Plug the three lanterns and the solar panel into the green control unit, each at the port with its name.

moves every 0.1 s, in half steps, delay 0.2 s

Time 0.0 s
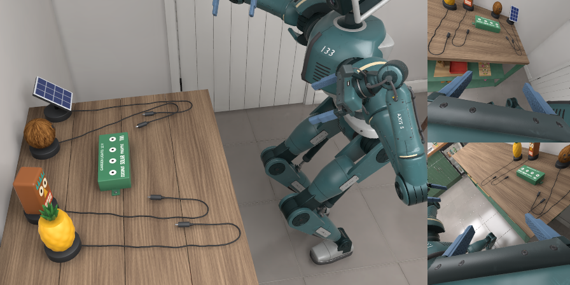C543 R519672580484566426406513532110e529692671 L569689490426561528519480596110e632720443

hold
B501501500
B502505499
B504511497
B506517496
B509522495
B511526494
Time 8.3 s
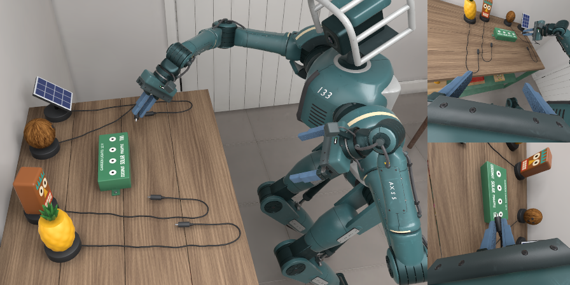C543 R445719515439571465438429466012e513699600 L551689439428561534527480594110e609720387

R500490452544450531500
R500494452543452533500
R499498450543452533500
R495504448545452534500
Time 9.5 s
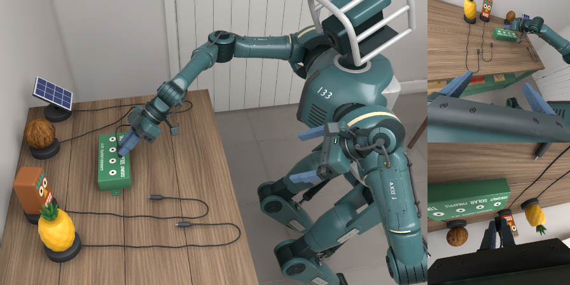C543 R434726480432562462546496411012e510692569 L551689439428561534527480594110e609720387

R486512492
hold
hold
hold
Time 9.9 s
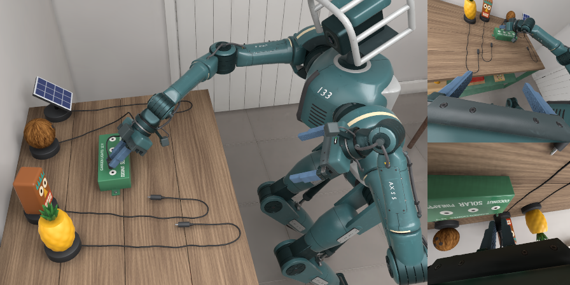C543 R429730476431562461549500413012e511696559 L551689439428561534527480594110e609720387

R499500502
hold
hold
hold
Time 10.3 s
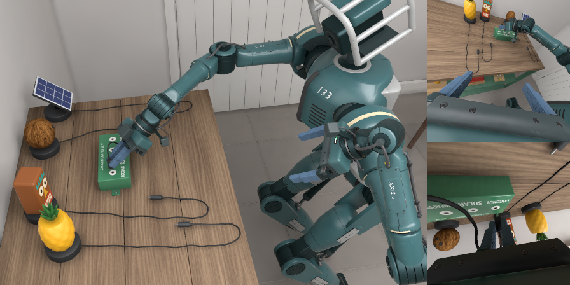C543 R429730476431562461549500413012e511696559 L551689439428561534527480594110e609720387

hold
hold
hold
hold
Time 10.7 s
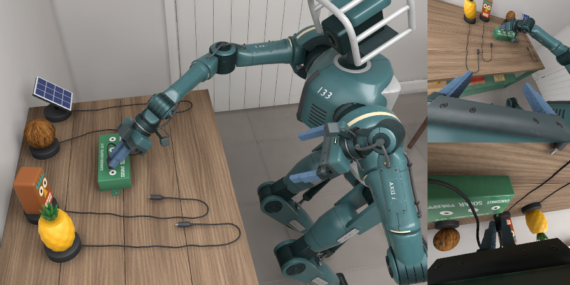C543 R429730476431562461549500413012e511696559 L551689439428561534527480594110e609720387

hold
hold
R502506501
R502512501
R501514503
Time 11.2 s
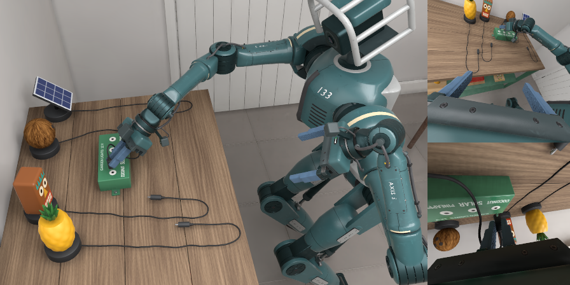C543 R429730476431562461549500413012e511696559 L551689439428561534527480594110e609720387

R499512502
R500510500
R501510498
R501510498
